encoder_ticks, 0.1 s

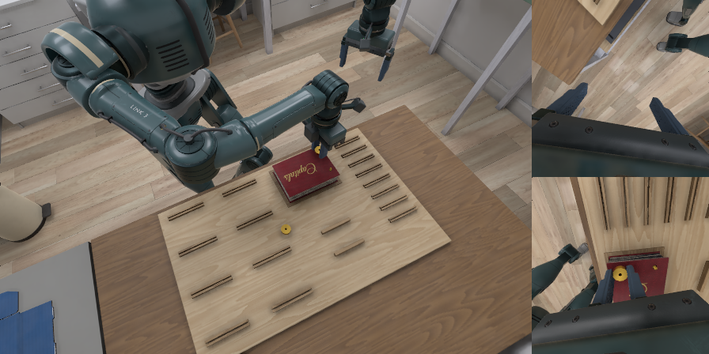R joints 84 7 -91 77 -95 88 4, 479 23 67, -1 -1 -100, 91 -41 0, 23. L joints 115 56 -122 102 102 -76 128, 461 300 120, 1 0 -100, -100 4 -1, 110. Torso joints 388. Base. Camera 648 -397 700, -33 37 -86, 83 56 -8
3009,2130,1011,2922,970,3048,2095,23,3360,2684,655,3206,3203,1180,3510,110,388,0,0,2048

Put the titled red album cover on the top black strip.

3000,2128,1018,2918,959,3051,2428,14,3359,2683,655,3204,3204,1180,3509,110,387,0,0,2048
